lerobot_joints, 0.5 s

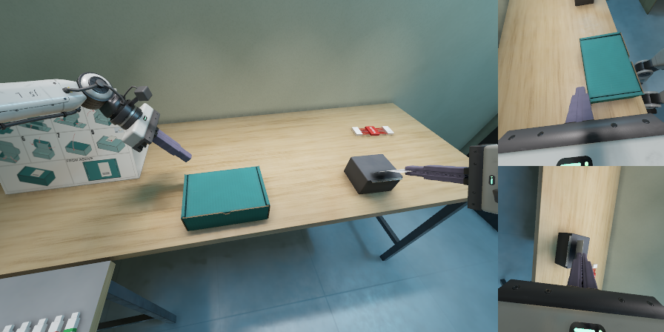R joints 109 97 -121 108 -79 31 -103, 510 -426 935, 71 31 -63, 63 10 77, 0. L joints 100 45 -116 73 -43 58 -69, 576 199 914, 10 -56 -82, -98 -17 0, 0. Torso joints 345. Base. Head 1 46. Camera 151 1 1315, 70 1 -72, 2 -100 0
{"right_j1.pos": 109.4, "right_j2.pos": 96.9, "right_j3.pos": -120.8, "right_j4.pos": 108.2, "right_j5.pos": -78.6, "right_j6.pos": 30.5, "right_j7.pos": -102.6, "right_grip.pos": 0, "left_j1.pos": 100.4, "left_j2.pos": 45.1, "left_j3.pos": -116.2, "left_j4.pos": 73.3, "left_j5.pos": -43.4, "left_j6.pos": 57.7, "left_j7.pos": -69.5, "left_grip.pos": 0, "t1.pos": 345.0, "forward.pos": 0.0, "left.pos": 0.0, "turn_left.pos": 0.0, "pan.pos": 1.1, "tilt.pos": 45.9}

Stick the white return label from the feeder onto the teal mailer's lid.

{"right_j1.pos": 106.7, "right_j2.pos": 96.2, "right_j3.pos": -114.2, "right_j4.pos": 122.8, "right_j5.pos": -99.5, "right_j6.pos": 33.5, "right_j7.pos": -75.1, "right_grip.pos": 0, "left_j1.pos": 103.9, "left_j2.pos": 41.3, "left_j3.pos": -118.9, "left_j4.pos": 74.8, "left_j5.pos": -47.1, "left_j6.pos": 58.1, "left_j7.pos": -62.4, "left_grip.pos": 0, "t1.pos": 344.9, "forward.pos": 0.0, "left.pos": 0.0, "turn_left.pos": 0.0, "pan.pos": 1.2, "tilt.pos": 45.8}
